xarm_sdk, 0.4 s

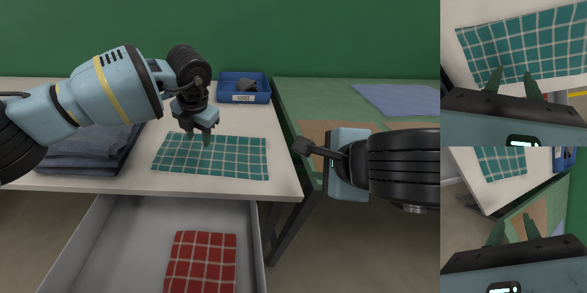R 490 -212 946, 69 -8 -72, 71 -9 69, 39. L 617 62 910, 20 1 -98, -50 -86 -11, 44. Base. Head 0 42. Camera 223 0 1233, 74 0 -67, 0 -100 0
right.set_servo_cartesian([489.7, -212.2, 945.9, 136.1, -0.5, 83.1])
right.set_gripper_position(302)
left.set_servo_cartesian([616.7, 61.6, 910.5, -173.6, -9.6, -31.4])
left.set_gripper_position(342)
base.move(0.0, 0.0, 0.0)
head.move(0.0, 42.0)

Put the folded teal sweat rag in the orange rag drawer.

right.set_servo_cartesian([487.8, -225.1, 949.3, 135.6, -0.6, 83.1])
right.set_gripper_position(278)
left.set_servo_cartesian([632.0, 43.0, 893.0, -177.1, -5.3, -18.9])
left.set_gripper_position(376)
base.move(0.0, -0.1, 0.0)
head.move(-0.1, 42.0)
